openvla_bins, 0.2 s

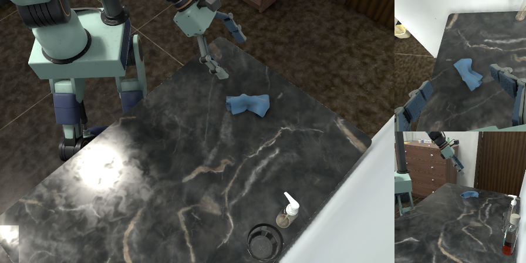R 92 -196 861, 62 57 54, -40 82 -41, 120. Camera 849, -5 -47 -88

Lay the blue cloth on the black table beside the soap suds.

done
